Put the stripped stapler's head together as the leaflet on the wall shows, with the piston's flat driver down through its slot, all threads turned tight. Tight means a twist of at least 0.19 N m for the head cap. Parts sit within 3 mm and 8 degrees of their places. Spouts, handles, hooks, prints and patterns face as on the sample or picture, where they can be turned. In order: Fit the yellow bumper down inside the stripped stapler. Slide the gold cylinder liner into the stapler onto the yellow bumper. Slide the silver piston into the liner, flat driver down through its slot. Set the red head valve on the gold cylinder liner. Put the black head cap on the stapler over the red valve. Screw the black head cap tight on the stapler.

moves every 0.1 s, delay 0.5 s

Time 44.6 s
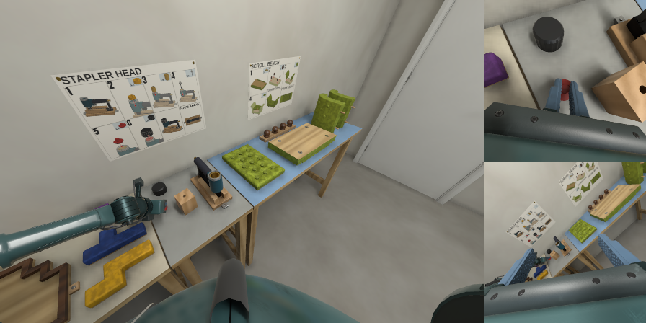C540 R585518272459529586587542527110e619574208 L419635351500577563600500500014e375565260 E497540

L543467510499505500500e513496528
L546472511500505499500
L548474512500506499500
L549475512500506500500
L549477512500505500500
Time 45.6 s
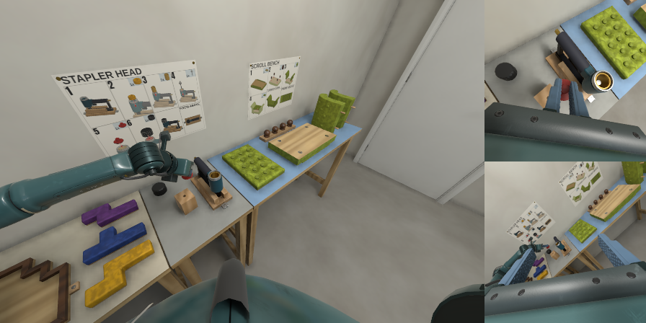C540 R585518272459529586587542527110e619574208 L457596359511577562598500482014e387557283 E497540

hold
L499501500
hold
L500501501
L504502503
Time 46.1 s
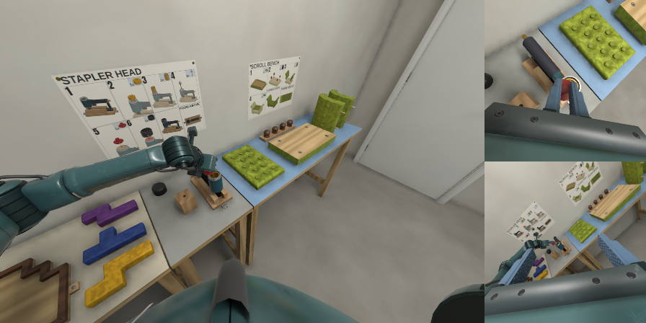C540 R585518272459529586587542527110e619574208 L471598362514577562597500477014e396560291 E497540

L509504505
L511504506
L509504505
L505505503
L502507501
L500507500
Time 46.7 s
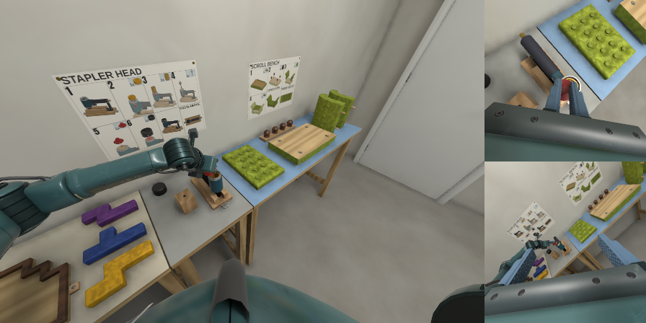C540 R585518272459529586587542527110e619574208 L472599363515577562597500477014e398560292 E497540

L500507499
L499508500
L499509500
L500510500
L500513500
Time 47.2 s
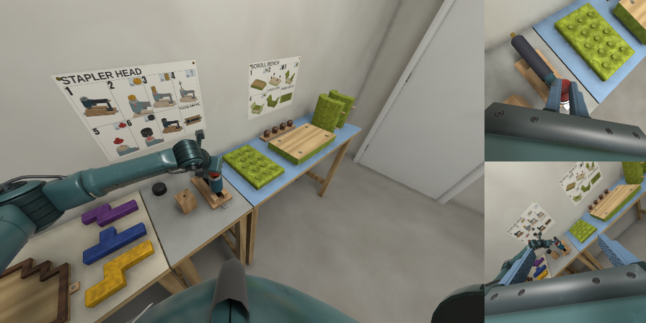C540 R585518272459529586587542527110e619574208 L475602365515577562597500477014e400562293 E497540

L500516500
L499518500
L499518500
hold
hold
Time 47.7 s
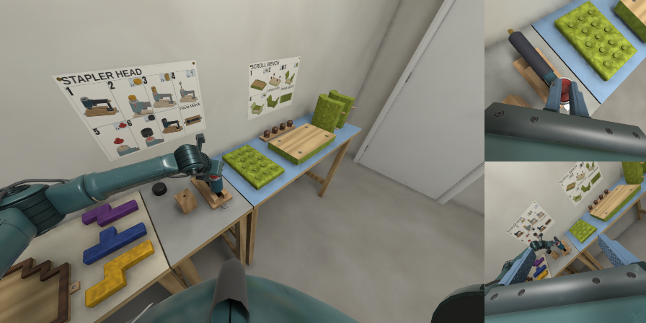C540 R585518272459529586587542527110e618574208 L475604365515576563597500477014e400564293 E497540

L500509499
L500502499497500501512
L500501499
hold
L501500500499500500500
L500498500
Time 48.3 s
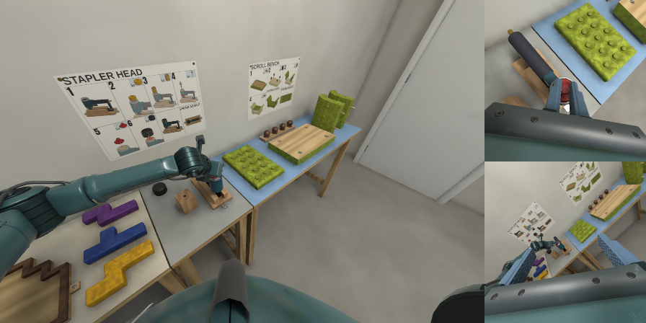C540 R585518272459529586587542527110e618574208 L475605365515575564597500477014e400564293 E497540

L500484500500499500500
L497469501e497483504
L486464502500497500500
L472471503500495500540
L462492505501495500540
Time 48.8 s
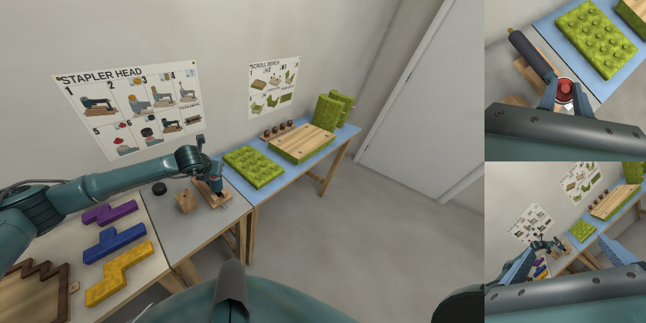C540 R585518272459529586587542527110e619574208 L475605364514577562597500477026e400563293 E497540

L455514505501495500540
L454527505501494500538
L454529505501494500500
L454529504501495500500
L454529504501495500500e484504480
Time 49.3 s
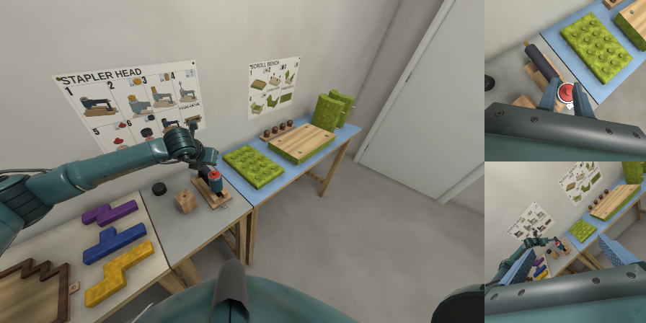C540 R585518272459529586587542527110e618574208 L467591365511577563598500482035e394557290 E497540

L455529505501495500500e486502482
L455528505501494500500
L454529504501494500500
L455528504501495500500
L456527504501495500500
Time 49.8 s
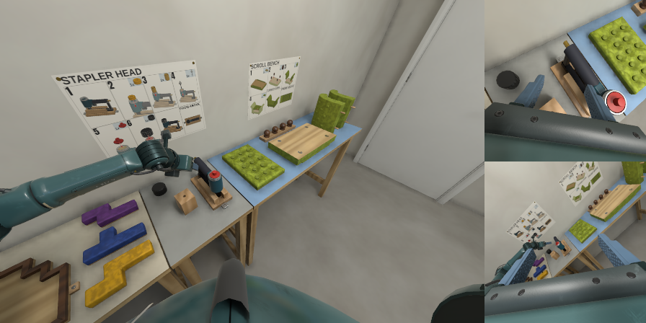C540 R585518272459529586587542527110e619574208 L443605368505576565600500492077e384560279 E497540

L460525504501495500500
L468520503501496501500
L477514502501497501500
L488507501
hold
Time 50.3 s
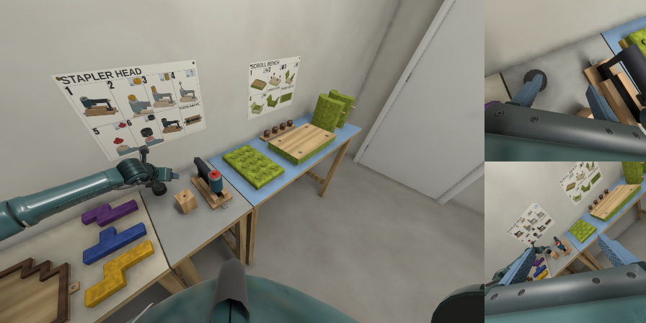C540 R585518272459529586587542527110e619574208 L419620371499575566600500502077e379563271 E497540

hold
hold
L501508503
L500516507e507504508
L500521508
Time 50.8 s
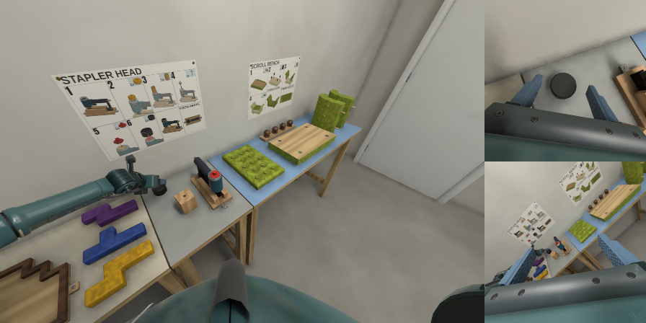C540 R585518272459529586587542527110e619574208 L406628373495574567600500507077e379564269 E497540

L500520508
L500519504
L500514502
L501508501
hold
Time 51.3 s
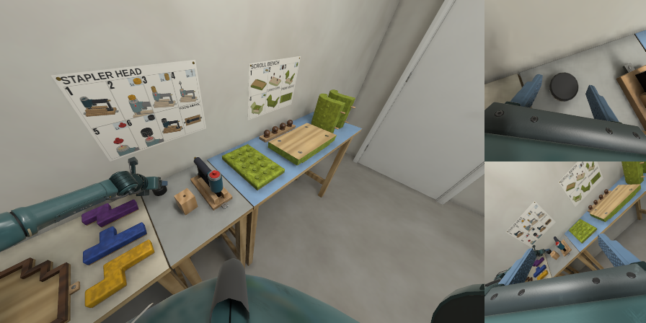C540 R585518272459529586587542527110e619574208 L406634375495574567600500507077e381566272 E497540

hold
L500499500500500500469
hold
L499500500
hold
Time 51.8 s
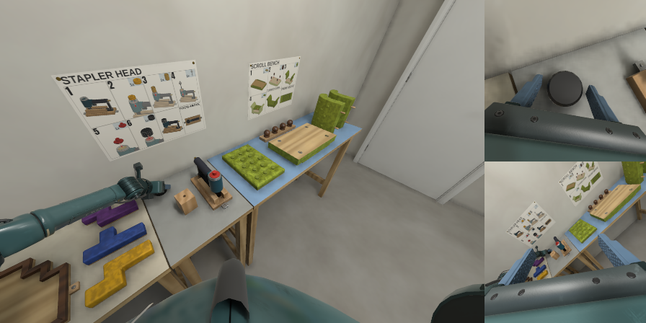C540 R585518272459529586587542527110e619574208 L406640376495574567600500507077e384570273 E497540

hold
hold
hold
hold
L502488500500501500500
L507476500500502500500
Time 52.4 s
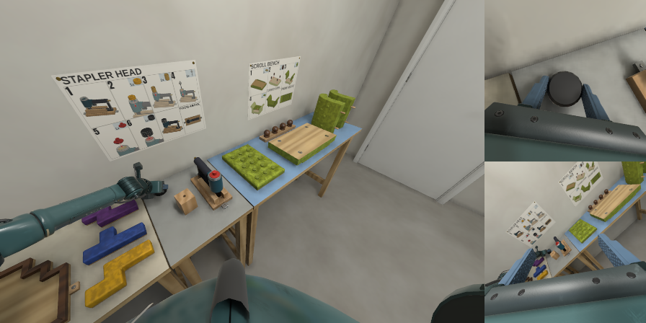C540 R585518272459529586587542527110e619574208 L406640376495574567600500507056e384570273 E497540

L519468499500503500500
L533468497499504500500
L540469496499505500500
L543468496500506499500e501490508
L543468496500506499500e503490510
L542469496500506500500e505492511
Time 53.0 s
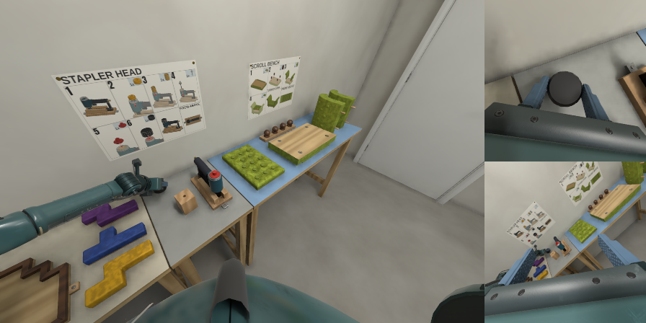C540 R585518272459529586587542527110e619574208 L410632376497574567600500504056e382566273 E497540

L543470496500505500500e508494513
L544469496500505500500e510494515
L544468496500506500500e511493516
L543468495500506499500e512491517
L543469495500506499500
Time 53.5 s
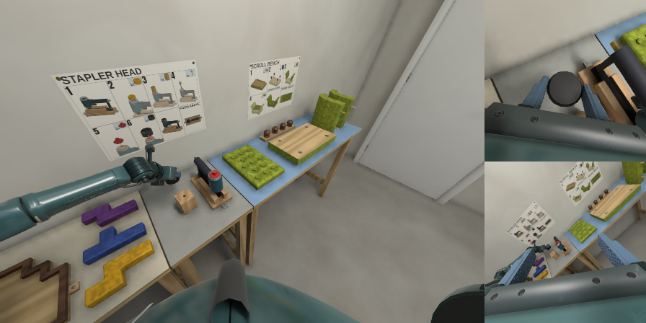C540 R585518272459529586587542527110e619574208 L434613373504574567600500493056e383562277 E497540

L543471496500505500500
L543477496500505500500
L541486496500505500500
L528501497500504500500
L513513498
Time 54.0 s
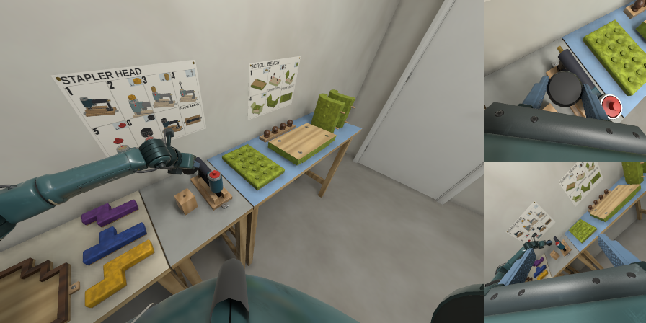C540 R585518272459529586587542527110e619574208 L455598370511574567599500484056e389558285 E497540

L504512499
L501505500
hold
hold
L506503493
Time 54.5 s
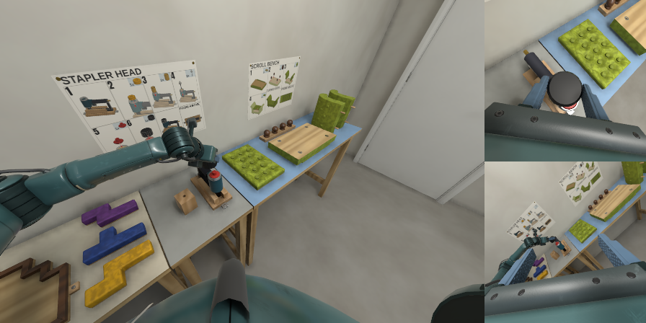C540 R585518272459529586587542527110e618574208 L471594368515574566597500477056e398558293 E497540

L511507488
L509512490
L504514495
L501512499
L500508500
L500506500
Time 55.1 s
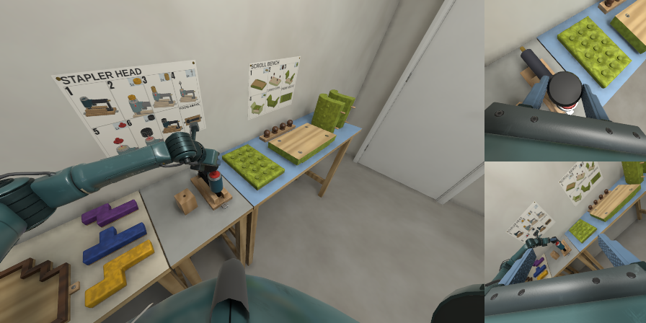C540 R585518272459529586587542527110e619574208 L473596366515574566597500477056e399560293 E497540

L500506499
L500506500
L500505500
hold
hold
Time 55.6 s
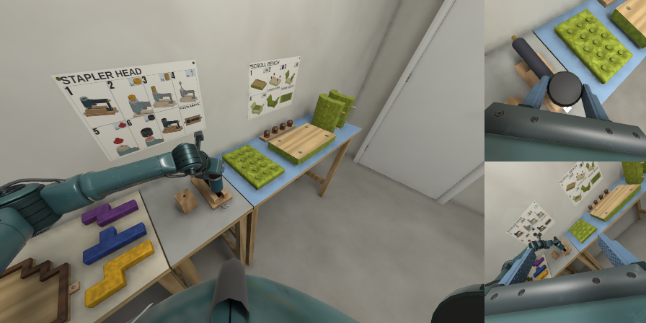C540 R585518272459529586587542527110e619574208 L475601365515574566597500478056e399563292 E497540

L500502500
L500500500499500500516
hold
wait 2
L500500500499500500500
L500500500494500501500
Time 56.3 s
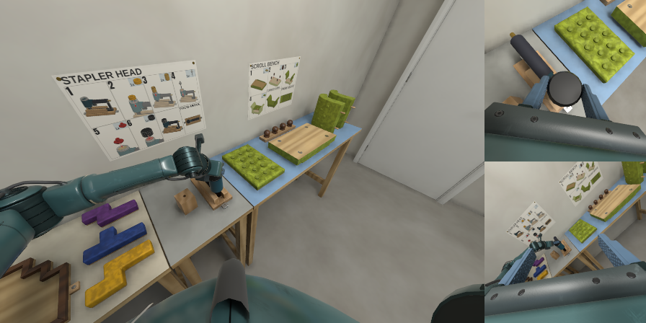C540 R585518272459529586587542527110e619574208 L475603364515574566597500477056e400564292 E497540

L499501499488500503500e508488510
L499501499484500504500
L500502498483500503500
L500501498484500503500
L499501498484500503500
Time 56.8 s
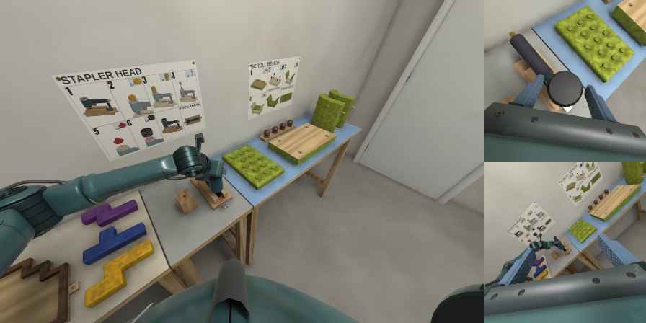C540 R585518272459529586587542527110e619574208 L475603364515575564597500477072e400563293 E497540

L499501499484500504500
L500502499484500504500
L500502498484500503500
L499501498484500503500
L499501499484500504500
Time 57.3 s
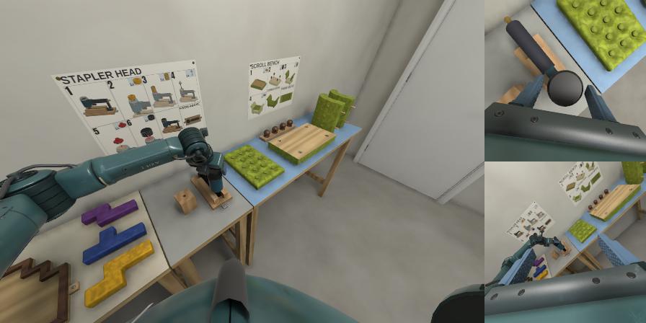C540 R585518272459529586587542527110e619574208 L475604364509591540597500477072e407557299 E497540

L500501499485500503500
L500501499490500502500
hold
hold
hold
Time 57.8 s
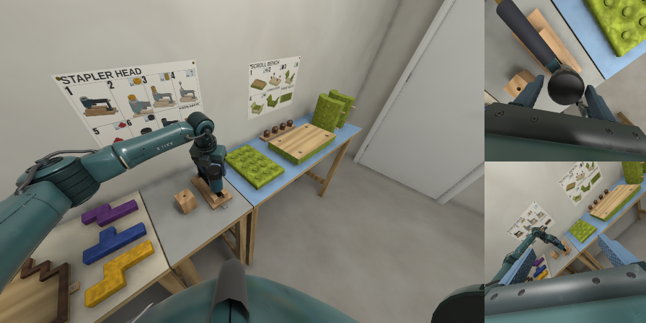C540 R585518272459529586587542527110e619574208 L474605363503599511597500477072e419554304 E497540

L500500500501500500476
hold
L500501500500500500500
hold
hold
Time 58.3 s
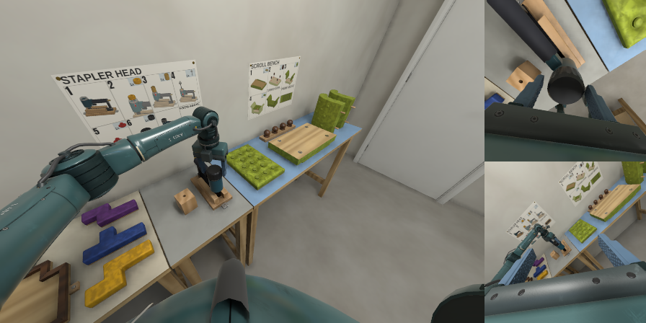C540 R585518272459529586587542527110e619574208 L474605362500600499597500477072e423553306 E497540

hold
L499501501500503500500
L499501501500520500500
L499501501500539500500
L499501501500549499500
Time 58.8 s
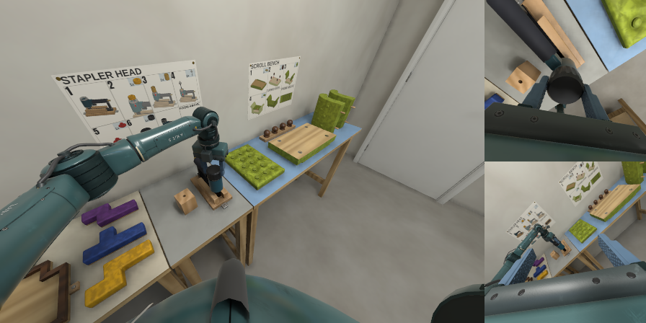C540 R585518272459529586587542527110e619574208 L474605362500600500597500477056e423553306 E497540

L499501501500551499500
L499502501500552499500
L499502501500551498500
L499502501500551498500
L499502501500551499500
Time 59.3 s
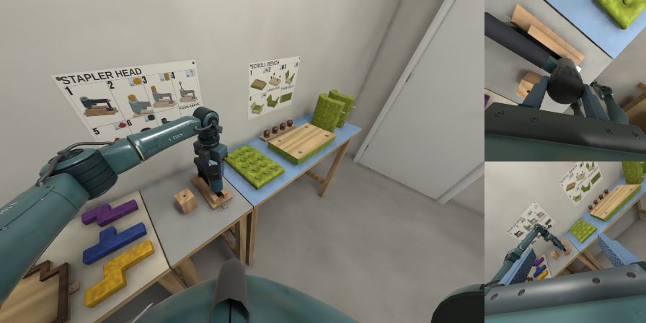C540 R585518272459529586587542527110e619574208 L474605362500600500577500436056e423552306 E497540

L500502500500552499500
L500502500500551499500
L500502500500552499500
L500502500500552499500
L500502500500551498500
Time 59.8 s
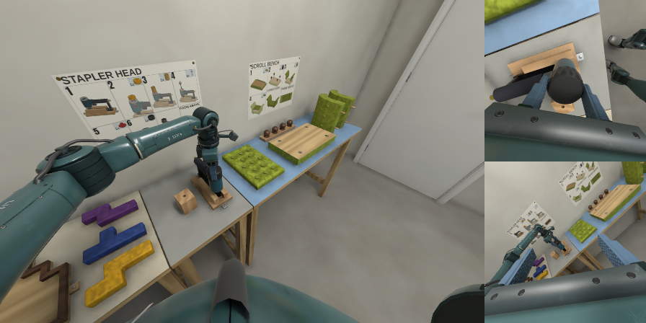C540 R585518272459529586587542527110e619574208 L474605363500600500494500400056e423551306 E497540

L500502500500552498500
L500502500500552498500
L500502500500551498500
L500502500500551498500
L500502500500549498500
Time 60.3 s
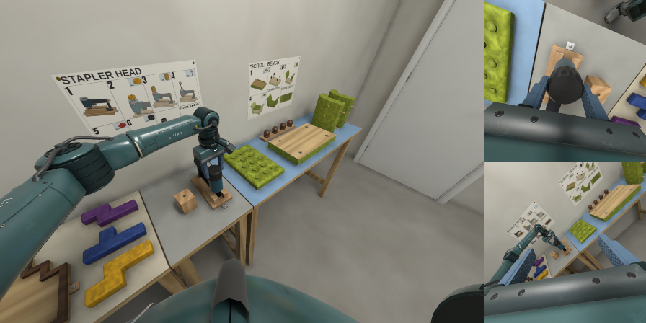C540 R585518272459529586587542527110e619574208 L474605363499600500417499444056e423549306 E497540

L499502500500531498500
hold
hold
hold
L500500500500500500500
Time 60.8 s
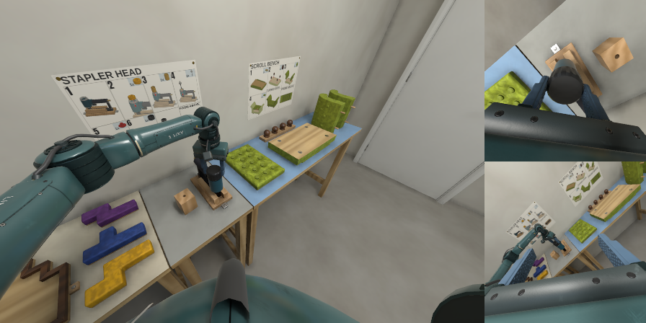C540 R585518272459529586587542527110e619574208 L474605363499600500405499532056e423548307 E497540

hold
hold
hold
hold
hold
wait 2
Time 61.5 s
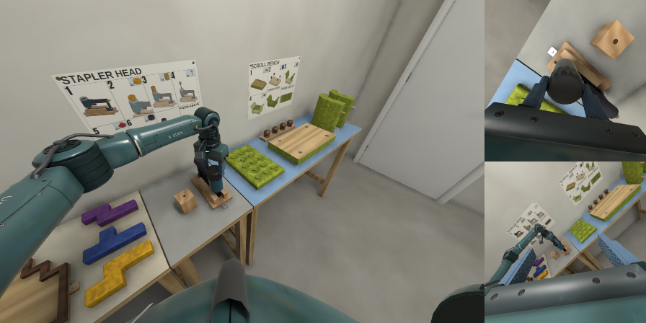C540 R585518272459529586587542527110e619574208 L474605363499600500409499542056e423548307 E497540

L500500500500500500515
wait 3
L500500500500495499500
L500501500499476499500
L499502500499456500500
L499501501500446501500
L500500501500444501500
L500500500500444500500
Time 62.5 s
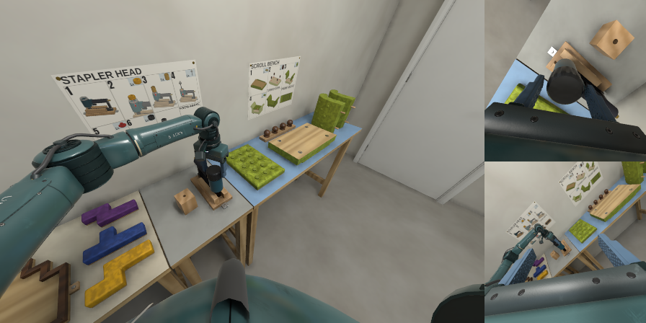C540 R585518272459529586587542527110e619574208 L474605363499600500409499541071e423548306 E497540

L500500500500444500500
L499500500499444501500
L500500500499444501500
L500501500500444501500
L500500499500443501500
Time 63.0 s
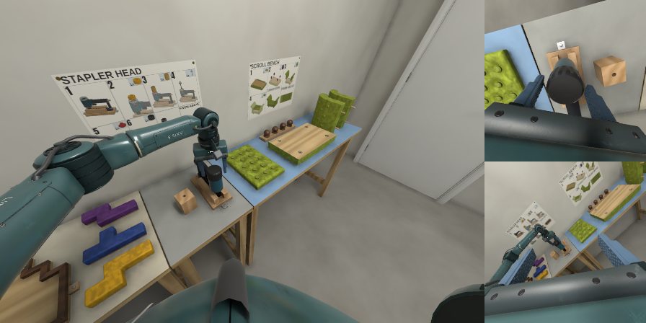C540 R585518272459529586587542527110e619574208 L474606363500600500409500459071e423549306 E497540

L499500499500443501500
L500500499500444501500
L500500499499444500500
L500500500499444500500
L500500500500443501500
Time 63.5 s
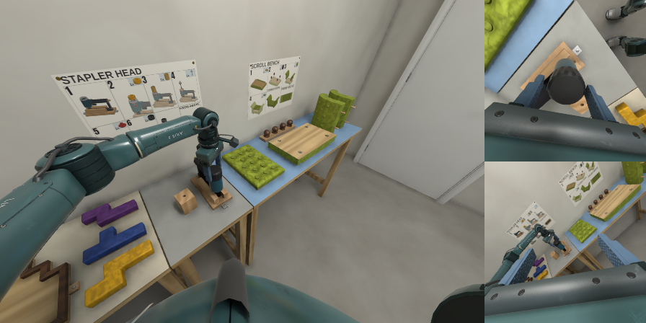C540 R585518272459529586587542527110e619574208 L474606363500600500488500401071e423550306 E497540

L501500499500444501500e500506499
L501500499500444501500
L501501500499445501500
L501500500499444501500
L501500500500443501500
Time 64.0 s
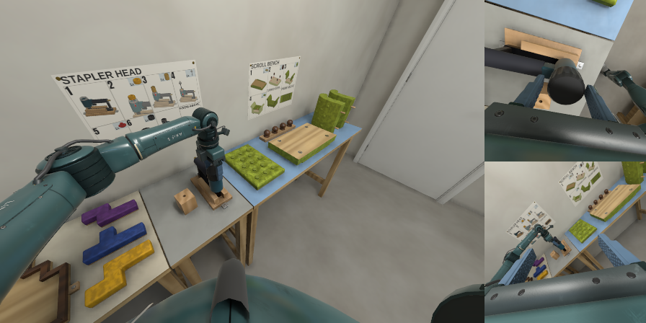C540 R585518272459529586587542527110e619574208 L474606363500600500585500447071e423551306 E497540

L501500500500444501500
L501500500500444501500
L500500501499443501500
L500500501499444501500
L500500501500444501500
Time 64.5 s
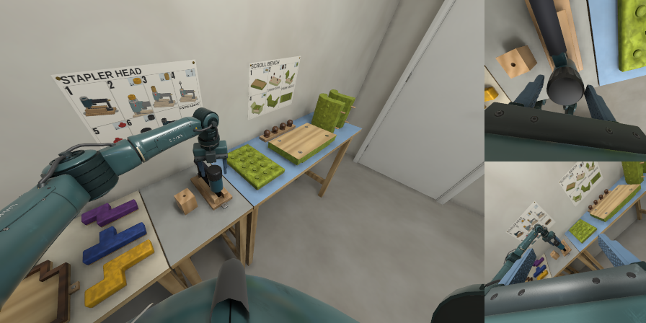C540 R585518272459529586587542527110e619574208 L474606362500600500593500536071e423554306 E497540

L500500500500449501500e502507499
L500500500500469500500
L500501500500489500500
hold
L500500500500500500500
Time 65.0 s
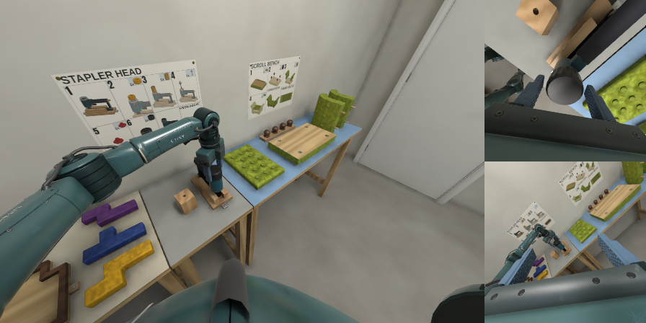C540 R585518272459529586587542527110e619574208 L475606363500600500518500598071e425555306 E497540

L500500500500500500477
hold
hold
hold
hold
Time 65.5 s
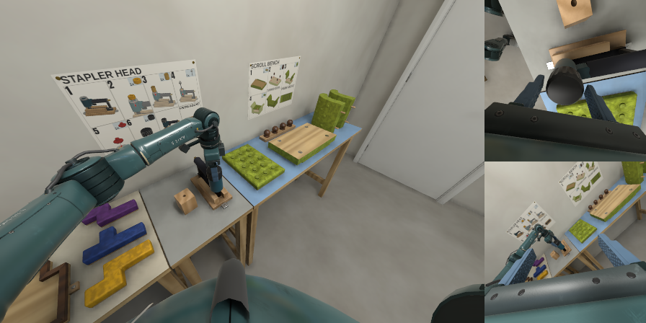C540 R585517272459529586587542527110e619574208 L475606363500600500480500598071e425557305 E497540

hold
L500500501500505500500
L500500500500525500500
L500500500500545499500
L499500500500555499500
L499500500501556499500
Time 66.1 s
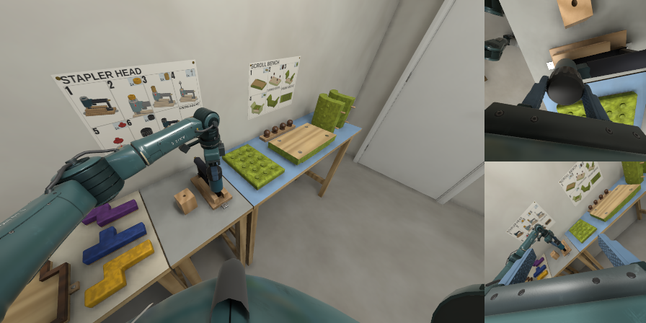C540 R585517272459529586587542527110e619574208 L475606363500600500480500598057e425557305 E497540

L499500500501555499500
L499500500500556499500
L499500500500556498500
L499500501501556498500
L499500501501556498500
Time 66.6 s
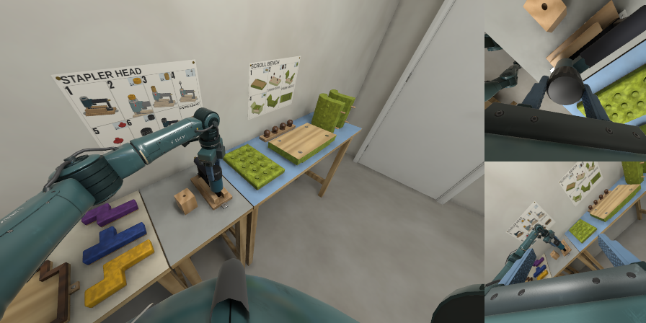C540 R585517272459529586587542527110e619574208 L475606362500600500543500590057e424555306 E497540

L499500501501556498500
L499500501500556498500
L499499501500556497500
L499499502500556497500
L499499502500556498500
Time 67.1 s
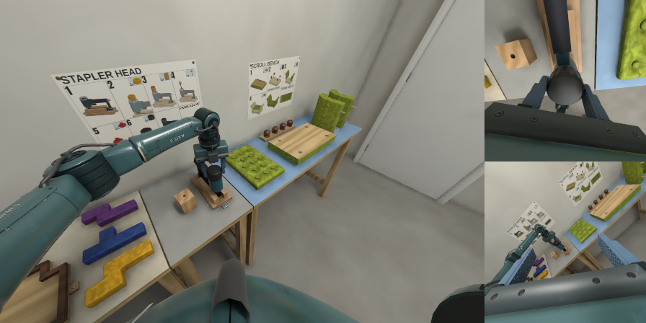C540 R585518272459529586587542527110e619574208 L474606362499600499599501510057e424553306 E497540

L499499502500556498500
L499499502499556498500
L499499502499556498500
L500499502499556499500
L500499502500556499500
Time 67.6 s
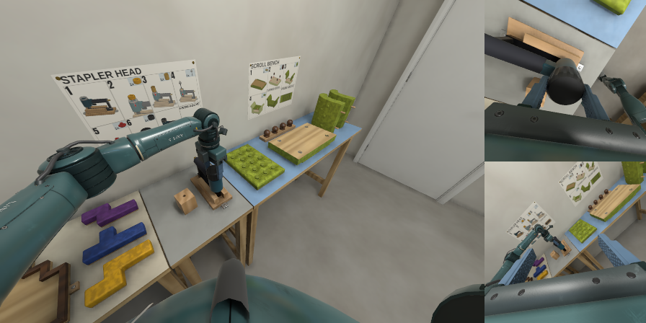C540 R585517272459529586587542527110e619574208 L474606362499600500560501420057e423551306 E497540

L500499502500556499500
L500499502500556499500
L500499502500556499500
L501499502500556499500
L501499502500556498500
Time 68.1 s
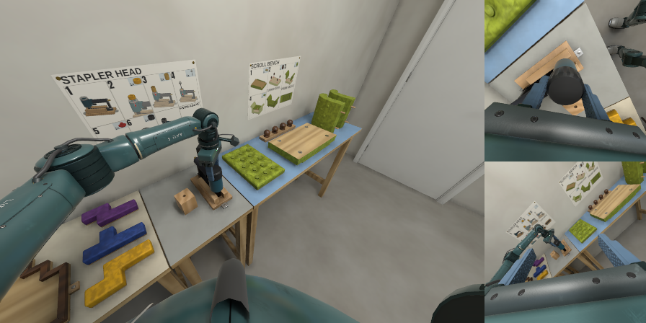C540 R585517272459529586587542527110e619574208 L474606363500600500463500407057e423550306 E497540

L501499501501555498500
L501499501501551498500
L501499501501532498500
hold
hold
